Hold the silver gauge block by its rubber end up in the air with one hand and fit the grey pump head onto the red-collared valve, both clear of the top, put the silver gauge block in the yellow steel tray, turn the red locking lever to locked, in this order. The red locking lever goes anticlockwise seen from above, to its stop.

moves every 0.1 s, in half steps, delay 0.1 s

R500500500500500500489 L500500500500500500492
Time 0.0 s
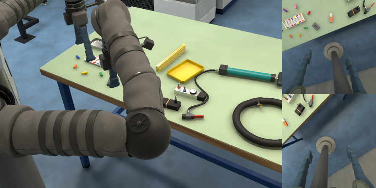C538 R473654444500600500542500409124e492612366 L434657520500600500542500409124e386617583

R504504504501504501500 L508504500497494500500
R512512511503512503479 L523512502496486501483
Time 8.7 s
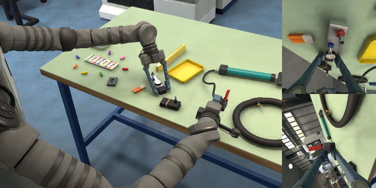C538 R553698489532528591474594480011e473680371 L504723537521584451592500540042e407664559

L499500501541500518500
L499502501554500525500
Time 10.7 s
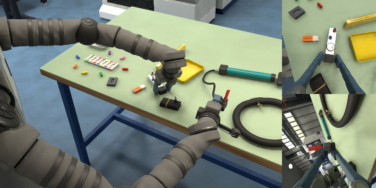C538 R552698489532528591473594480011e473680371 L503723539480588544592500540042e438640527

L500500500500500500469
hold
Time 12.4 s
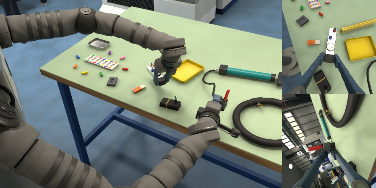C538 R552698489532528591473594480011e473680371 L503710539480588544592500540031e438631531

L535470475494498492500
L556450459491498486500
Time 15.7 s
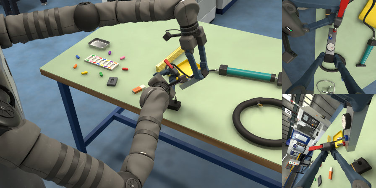C538 R513692525526526593561571464011e472682384 L540679502523596486555498583031e442622520

R511512491
R510512493
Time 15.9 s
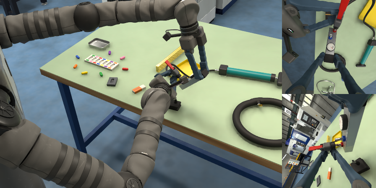C538 R514692524526526593561570464011e473682384 L540679502524596486555498583031e442622520

R508512494
R507508496
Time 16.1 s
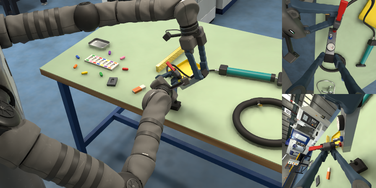C538 R515694523526526593561570463011e473682383 L540679502524596486555498583031e442622520

hold
hold
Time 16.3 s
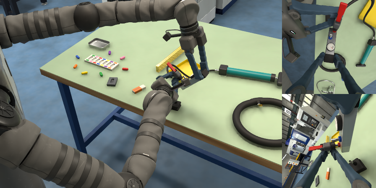C538 R515694523526526593561570463011e473681383 L540679502524596486555498583031e442622520

R500500500
R499498501
R496496501
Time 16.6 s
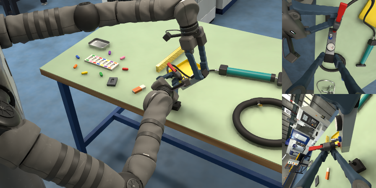C538 R515694523526526593561570463011e473681383 L540679502524596486555498583031e442622521

R496496501
R496496501
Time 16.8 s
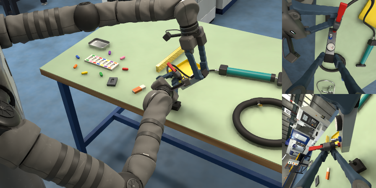C538 R515694523526526593561570463011e473681383 L540679502524596486555498583031e442622520

hold
hold
R499498501500500500513
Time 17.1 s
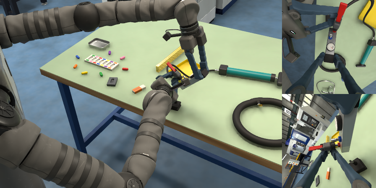C538 R515694523526526593561571463011e473681383 L540679502523596487555498583031e442622520

hold
hold
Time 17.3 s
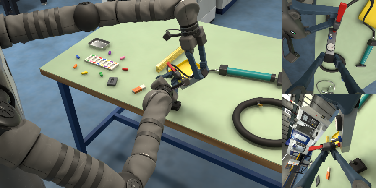C538 R515694523526526593561571463012e473681383 L540679502523596487555498583031e442622520

hold
hold
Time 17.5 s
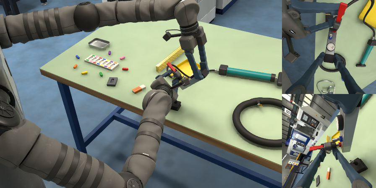C538 R515694523526526593561571463024e473681383 L540679502524596486555498583031e442622520

R498498493
R495496485
R491492466
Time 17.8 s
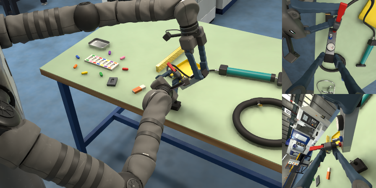C538 R515693523526526593561571463024e473681383 L540679502524596486555498583031e442622520

R488488452
R485484444 L499500504501502501500
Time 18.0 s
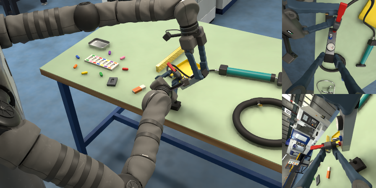C538 R514693521526526593561571463024e473682381 L540679502524596486555498583031e442622520

R486484442 L497502511506508503500
R488488452 L492508526511520503500
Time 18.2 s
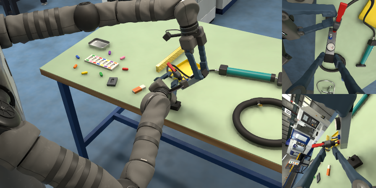C538 R513692517526526593560571463024e472682376 L540679502523596486555498583031e442622520

R494492461500500500476 L485514541518534504500
R498496473 L478520560527546504500
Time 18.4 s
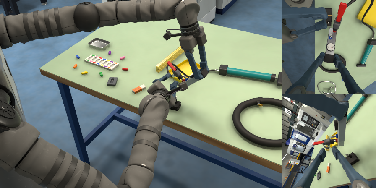C538 R512691513526526593561571463024e471681372 L540679503522597487559497581031e442622519

R502498480 L476522571531554505500
R505498483 L476524577533560507500e491510530
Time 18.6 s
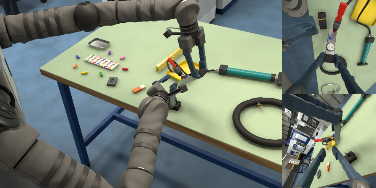C538 R512690510526526593561571463024e471681369 L539681508521597491568492573031e442622521

R505498486 L475524581533562507500
R505498486 L475526581533562507500
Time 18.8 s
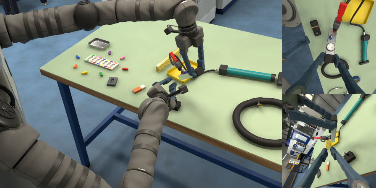C538 R512690508526526593560571463000e471680368 L537683514519598497579487560031e441622523

R505500486 L473526580534562508500
R507500484 L474526578535562506500
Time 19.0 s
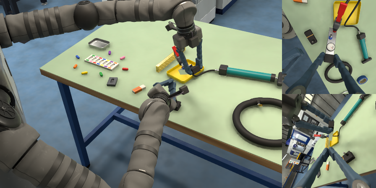C538 R512690507526526593561571463000e471680367 L535685520517598503588483544031e440623526

R505500486 L476528580535562506500
R505500489 L476532582533562507500
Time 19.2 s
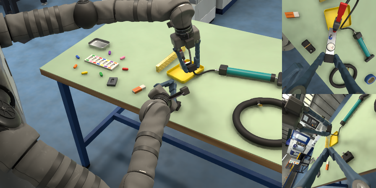C538 R513690506526526593561571463000e472679366 L533687527517598510595481526031e439624530

R504500490 L476540582533562507500
L479550582533562507500
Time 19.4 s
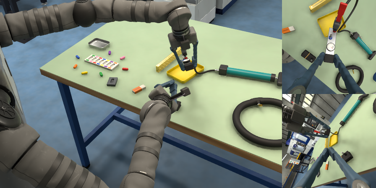C538 R513690505526526593560571463000e472679365 L531690533518597516598481507031e437624535

L479560582534562505500
L480568584534560505500
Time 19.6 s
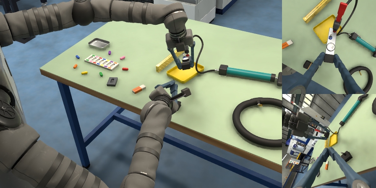C538 R514690504526526593560571463000e472678364 L529694540519596521598483488031e434626540

L480572584534560505500
L482570580534560505500
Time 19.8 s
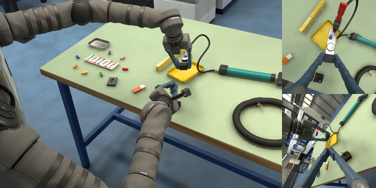C538 R514690504526526593561571463000e472678364 L528699547522594527594486470031e432628545

L483564575531556505500
L485552561526546502500
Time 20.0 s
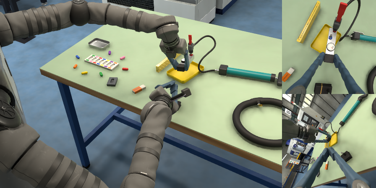C538 R514690504526526593561571463000e472678364 L526705554526591532588491453031e429631549

L489538545518534501500
L495522526
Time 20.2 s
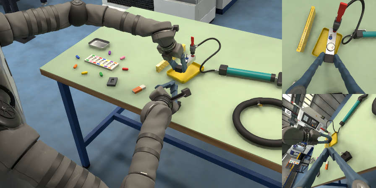C538 R514690504526526593561571463000e472678364 L525710559530589535580497440031e426633553

L497510511
L499502504503502500500
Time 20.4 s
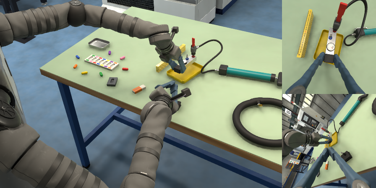C538 R514690504526526593561571463000e472678364 L524713562532588536575499434031e424634555

hold
L500498500
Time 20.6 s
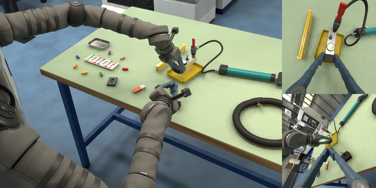C538 R514690504526526593561571463000e472678364 L524713563532588536575500433031e424634555

hold
L501502499501500499500
L501508499
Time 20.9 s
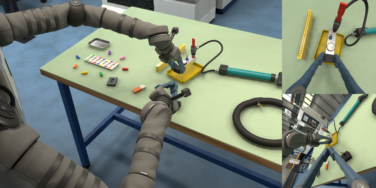C538 R514690504526526593561571463000e472678364 L524713563532588536575500433031e424634555

L501518499
L501530499501500499500
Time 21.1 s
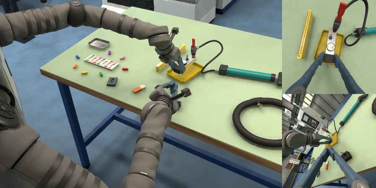C538 R514690504526526593561571463000e472678364 L524713563532587536575500433031e424634555

L501536499
L500538500
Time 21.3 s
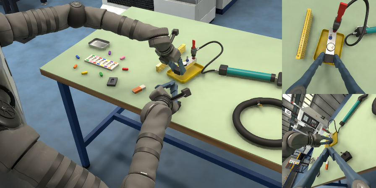C538 R514690504526526593561571463000e472678364 L524715562533587536574500433031e424636554

L500530500
L500520500501500499500
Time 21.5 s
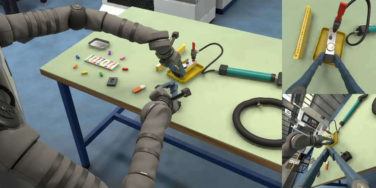C538 R514690504526526593561571463000e472678364 L524719562533587536575500433031e424638553

L500510500
hold
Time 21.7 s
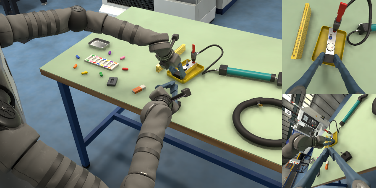C538 R514690504526526593561571463000e472678364 L524721562533587536574500433031e425639553

L500502500500500500515
hold
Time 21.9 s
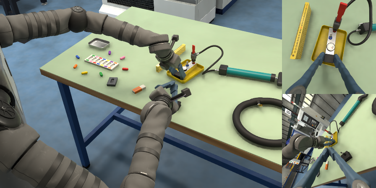C538 R514690504526526593561571463000e472678364 L524722562533587537574500433031e425639552

hold
hold
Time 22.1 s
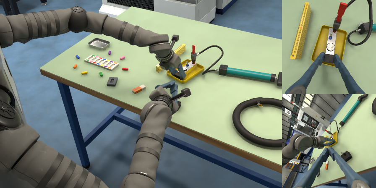C538 R514690504526526593561571463000e472678364 L524722562533587536574500433038e425639552

hold
hold
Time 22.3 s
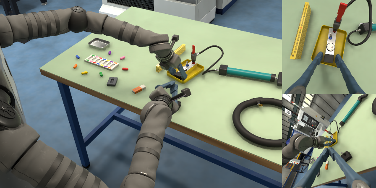C538 R514690504526526593561571463000e472678364 L524722562533587536574500433046e425639552

R502504507499500499500 L500496500e497506503
R503508520497500500500 L501486501501502499500
R505516544493502499500 L504470504
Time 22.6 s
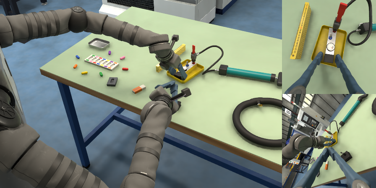C538 R514690505526526593561570463000e472678364 L524721562533587536574500433046e425639552

R510526571489502500500 L506452506503506497500
R512534595484502499500 L509438508504508496491
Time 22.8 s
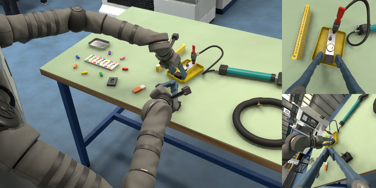C538 R514691508526528592561570462000e472678367 L525719563534587537574500433046e424639553

R515540609483502500500e511508621 L512434511506512494500
R516542613482502499500 L517436520507516490480
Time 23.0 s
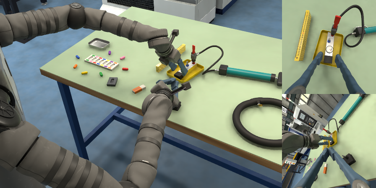C538 R515694516527532591561568459000e474679374 L525714563536586537572500431046e423637555

R516544610483504500500 L524448524510522487500
R517542606484504499500 L527458529511526486475
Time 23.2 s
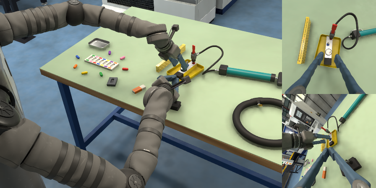C538 R517698525527536589561566455000e475680385 L527709565540584537569499428030e422634557

R514542603484504499500 L530466532512528484500
R516540602484502499500 L533470532512530481492
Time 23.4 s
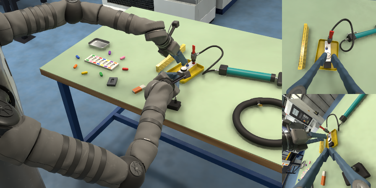C538 R518701534528540588560564452000e475679395 L529705567546581537563499423016e420633559

R516540602484502499500 L533472535514532480500
R517540600486502500500 L533474535514532480494
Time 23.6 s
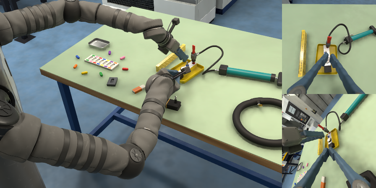C538 R519705542528543586560561449000e475677404 L532703570552578535557499418006e418633561

R516540596486504500500 L532474533514530483500
R514534583489504500500 L529476528512526484500
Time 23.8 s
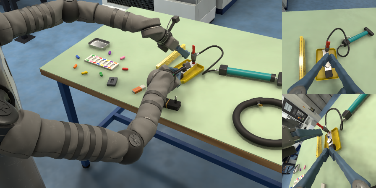C538 R521708550528546584560560447000e474674414 L534701573559573533549500413000e416633563

R511526563490502499500 L522480521510520487500
R509516542 L514486514506514491500
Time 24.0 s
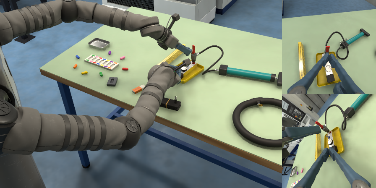C538 R522711557529549582560558444000e472670424 L537699575565570531543501410000e414634565

hold
hold
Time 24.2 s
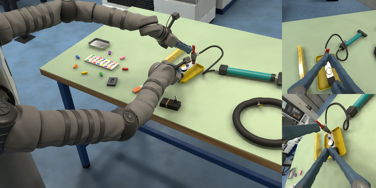C538 R523712560529550581560557443000e471667431 L538698576567568530539501408000e413634566

R501502501
hold
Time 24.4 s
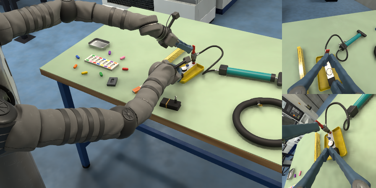C538 R523712561529551581560556443000e470666433 L538697576568567529538501408000e413634566

hold
R501502504 L501502501
R503506508499502501500 L504502501
R506510514 L506504503
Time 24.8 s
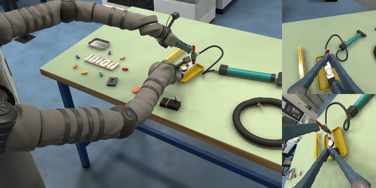C538 R523712561529551581560556443000e470666433 L538698576568567529539501408000e413635566

R507516518 L506504503501502499500
R509518514 L506504503
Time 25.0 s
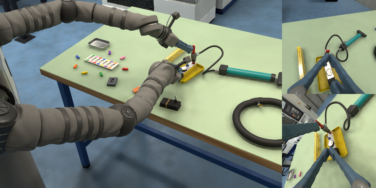C538 R523713562530551581559557443000e469666435 L539698577568567529539501408000e413635566

R504520510 L504504504
R501518504 L503502503500500500500
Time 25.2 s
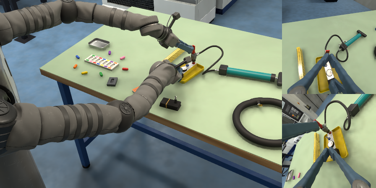C538 R524714564530551581559556442000e468664438 L539698577568567529538502408000e413635565

R501514501 L503500503
L506498506
